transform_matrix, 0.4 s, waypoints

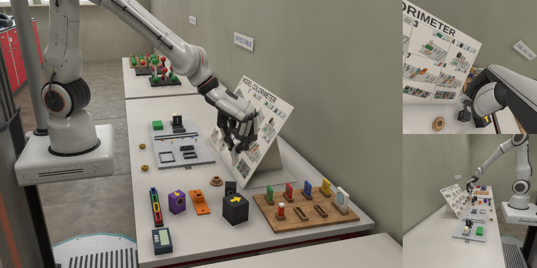R 558 -243 154, 1 0 -100, 90 -44 1, 4, tips 22 52 176, 32 79 176, 9 76 178, -15 61 79, -31 59 72. Base. Camera 248 -1117 592, 21 89 -40, 97 -23 -1
matrix: 0.444 0.896 0.015 0.558 0.896 -0.444 0.000 -0.243 0.007 0.013 -1.000 0.154; gripper: 0.004; thumb: 0.022 0.052 0.176; index: 0.032 0.079 0.176; middle: 0.009 0.076 0.178; ring: -0.015 0.061 0.079; little: -0.031 0.059 0.072
base: 0.000 0.000 0.000

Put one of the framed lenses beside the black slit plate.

matrix: 0.675 0.737 0.014 0.503 0.737 -0.676 0.002 -0.109 0.011 0.009 -1.000 0.157; gripper: 0.000; thumb: 0.020 0.065 0.172; index: 0.032 0.075 0.175; middle: 0.008 0.067 0.173; ring: -0.014 0.061 0.079; little: -0.030 0.059 0.073
